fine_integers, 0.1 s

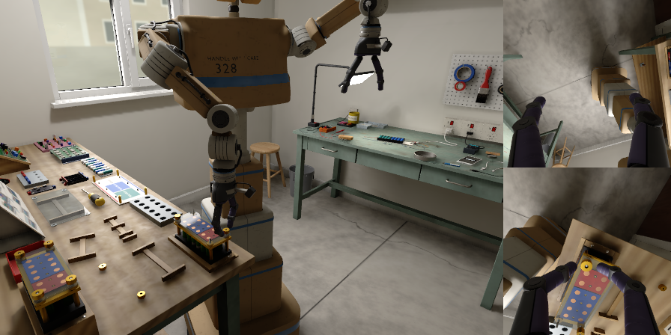R 439 -199 896, 0 -1 -100, 65 -76 1, 30, tips 0 -24 146, 0 23 146. L 362 305 1242, 0 0 -100, 0 -100 0, 126, tips 0 75 146, 0 -74 147. Base. Camera 1157 -440 1371, -85 38 -36, 41 91 0
43939,-19882,89577,29421,10827,-31,2965,0,-2369,14556,0,2256,14650,36215,30498,124194,31403,18,-30,12610,0,7456,14602,0,-7403,14656,0,0,0

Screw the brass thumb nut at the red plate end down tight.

43905,-19909,89435,28139,14003,-11,2981,0,-2377,14555,0,2244,14655,36209,30507,124194,31407,18,-34,12610,0,7456,14602,0,-7403,14656,-5,-3,1
